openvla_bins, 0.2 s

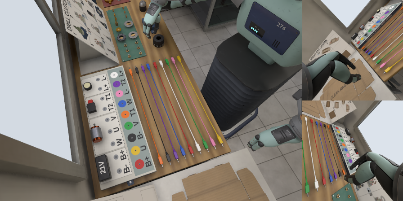R 4 -264 743, 3 45 89, -65 69 -32, 11, tips 13 22 104, 13 55 105, 6 37 63. L 301 123 537, 3 45 89, 94 -31 13, 11, tips 13 -23 105, 13 -55 105, 5 -37 62. Base. Camera 746, -3 -45 -89

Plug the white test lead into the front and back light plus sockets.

128 127 128 128 128 128 35 128 128 128 128 128 128 128 128 128 128 127 128 128 128 128 32 128 128 128 128 128 128 128 128 128 130 130 126
